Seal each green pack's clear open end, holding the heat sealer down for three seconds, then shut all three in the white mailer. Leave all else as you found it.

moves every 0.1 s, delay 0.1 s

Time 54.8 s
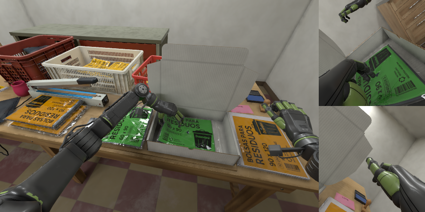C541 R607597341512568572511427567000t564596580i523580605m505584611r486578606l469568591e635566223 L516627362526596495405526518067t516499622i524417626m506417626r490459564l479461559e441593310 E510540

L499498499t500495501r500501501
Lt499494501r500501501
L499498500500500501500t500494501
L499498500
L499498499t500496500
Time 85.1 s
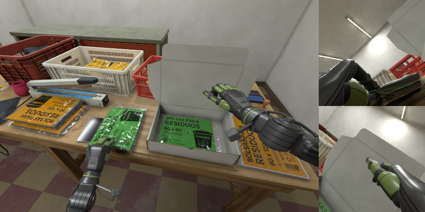C540 R553586349481575564479433571000t564596580i523580605m505584611r487578605l469568591e628571253 L448629338511534593496594466000t514467624i524454624m506453626r490457556l478458551e434629212 E510540

hold
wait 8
Lt502490497i499500500m500502497r500501501l500501501
Lt502502499i501487502m501488499r500500503
Lt502512500i501478502m500478500r500501506l501503506
Lt501516500i501474500m500475500r500502506l501502505
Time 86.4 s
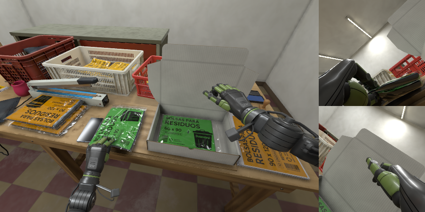C540 R553586349481575564479433571000t564596580i523580605m505584611r487578605l469568591e628571253 L448629338511534593496594466000t514465624i524452625m507450625r490458557l478459552e434629212 E510540

Lt500515500r500501504
Lt500510500i499490500r500500502l500500502
Li499497500r500500502l500500502
hold
Lt500499500r500500502l500500502
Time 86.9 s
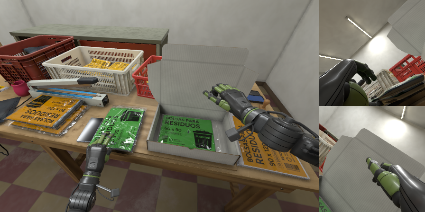C540 R553586349481575564479433571000t564596580i523580605m505584611r487578605l469568591e628571253 L448629338511534593496594466044t515485624i524426626m507426625r490459563l478461557e434629212 E510540

Lr500500502
L499499500t500497500
Lt500497500r500501501
L499499500500500499500t500497500
Lt500497500
L500498499t500497500
L500498498t499497500
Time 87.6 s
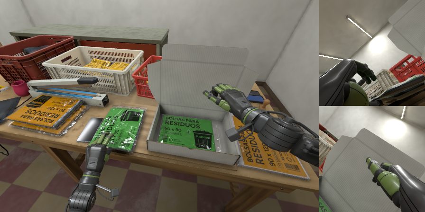C540 R553586349481575564479433571000t564596580i523580605m505584611r487578605l469568591e628571253 L448629338511534593496594466042t515482624i524426625m507425625r490460566l478461559e434629212 E510540

L499498497t499497500
L499498496
L499499495t500498500
L499499495t500498500
L499498495
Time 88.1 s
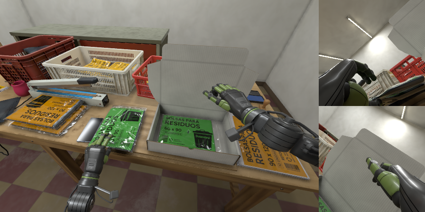C540 R553586349481575564479433571000t564596580i523580605m505584611r487578605l469568591e628571253 L447628336511534593496594466039t515480624i524426625m507425625r490460566l478461559e434628210 E510540

L499498496t500499500
L499499497
L499499497
hold
hold
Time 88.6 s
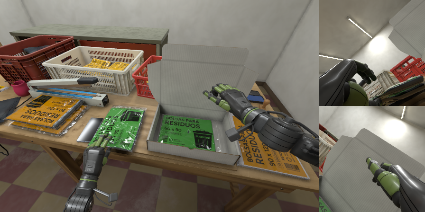C540 R553586349481575564479433571000t564596580i523580605m505584611r487578605l469568591e628571253 L447628335511534593496594466039t515480624i524426625m507425625r490460566l478461559e434627208 E510540

Lt501500500
hold
hold
hold
Lt499500500
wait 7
Lt500500499
hold
hold
hold
hold
Lt500500501
hold
hold
hold
hold
Lt500498500
hold
hold
hold
hold
Lt501499499
hold
hold
Lt500501500
Lt499500500
hold
hold
Lt500499501
hold
hold
hold
hold
hold
Lt500500499
hold
hold
hold
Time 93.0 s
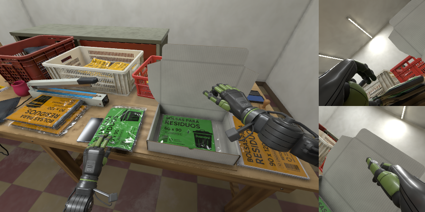C540 R553586349481575564479433571000t564596580i523580605m505584611r487578605l469568591e628571253 L447628335511534593496594466040t515481624i524426625m507425625r490460566l478461559e434627208 E510540

Lt500499500
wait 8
Lt501499500
hold
L499498500
L499497500
L500496500
L500494500499499500500t500498500
L500493501
L499493501t499498500
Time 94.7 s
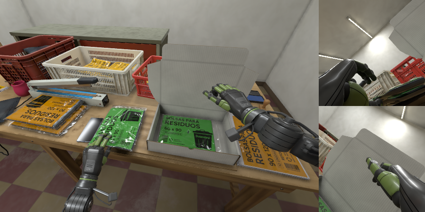C540 R553586349481575564479433571000t564596580i523580605m505584611r487578605l469568591e629571253 L447626335511534593497594466040t516481624i524426625m507425625r490460566l478461559e434627208 E510540

L499494500t499499500
L499495500
L500497500
hold
hold
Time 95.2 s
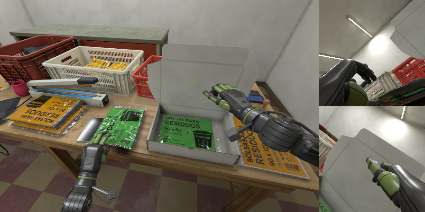C540 R553586349481575564479433571000t564596580i523580605m505584611r487578605l469568591e629571253 L447624335510535593497594465040t515480624i524426625m507425625r490460566l478461559e434627208 E510540

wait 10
L499498500500500501500t500494500i500505500m500505500
L500497501t500495500
L500496501t500495500i500505500
L500495502t500495500i500505500m500505500
L500494503t500495500i500505500m500505500
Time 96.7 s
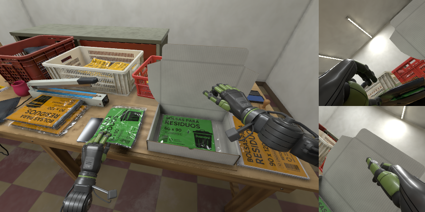C540 R553586349481575564479433571000t564596580i523580605m505584611r487578605l469568591e628571253 L447622335510535593496594465031t515477625i524431625m507430625r490460566l478461559e434627208 E510540

L500494503t500495500i500505500m500505500
L500494502501501500500t500494500i500505500m500505500
L500494502t500494499i500505500m500505500
L500495502t500494499i500505500m500505500
L500497501t500493499i500505500m500505500
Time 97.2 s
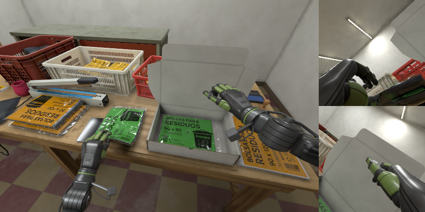C540 R553586349481575564479433571000t564596580i523580605m505584611r487578605l469568591e629571253 L448620337511534593495594466017t515471625i524439625m507438625r490460566l478461559e433628210 E510540

L500498501t500495500i500505500m500505500
Lt500495500i500506500m500505500
Lt500495500i500506500m500505500
Lt500494500i500506500m500505500
Lt500494500i500506499m500505500
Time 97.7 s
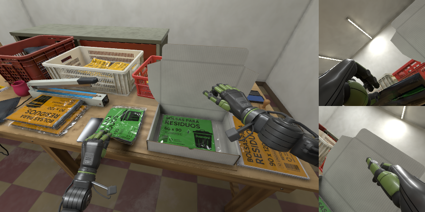C540 R553586349481575564479433571000t564596580i523580605m505584611r487578605l469568591e628571253 L448619337511534593495594466004t515465625i524447626m507446625r490460566l478461559e433628211 E510540

Lt500493500i499506499m500505500
Lt500492500m500505500
Lt500492499
Lm499502499
Lt501488497i499503499m499505498r500500499
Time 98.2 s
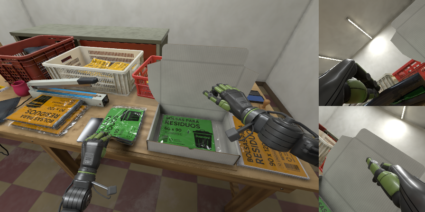C540 R553586349481575564479433571000t564596580i523580605m505584611r487578605l469568591e628571253 L448619337511534593495594466000t514460626i523453625m507451626r490460566l478461559e433628210 E510540

L500499501t502484495i499505498m499508496r500500497l501500497
Lt502482494i498506498
Lm499508496r500500497l501499497
Lr500500497l501499497
Lr500500497
Lr500500497l500500498
